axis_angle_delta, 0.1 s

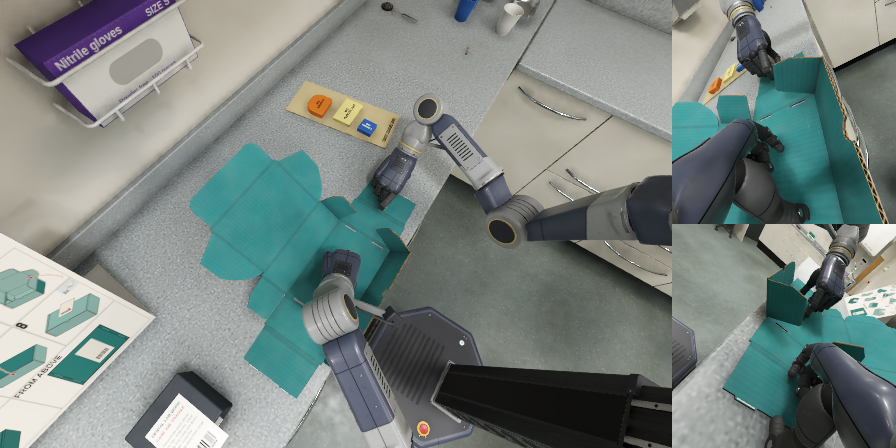R 469 -216 3, 0 12 -99, -1 99 12, 33, tips 16 13 108, 16 78 108, 6 43 74, -10 40 66, -21 39 59. L 448 30 17, 0 0 -100, -34 94 0, 49, tips 16 -2 125, 15 -88 125, 6 -44 73, -10 -41 64, -21 -39 58. Base. Camera 410 200 694, 18 -37 -91, -83 -55 6

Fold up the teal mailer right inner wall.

right position: 0.0 0.4 0.6; rotation: 0.80 0.61 0.00 0.6; gripper: 1.7; thumb: 0.0 0.5 -0.2; index: 0.0 0.0 0.0; middle: 0.0 0.0 0.0; ring: 0.0 0.0 0.0; little: 0.0 0.0 0.0
left position: -0.1 0.1 -1.0; rotation: 0.61 0.74 -0.28 0.7; gripper: 5.1; thumb: -0.2 0.0 0.0; index: 0.0 -0.2 0.0; middle: 0.0 0.0 0.0; ring: 0.0 0.0 0.0; little: 0.0 0.0 -0.1
base: 0.0 0.0 0.0
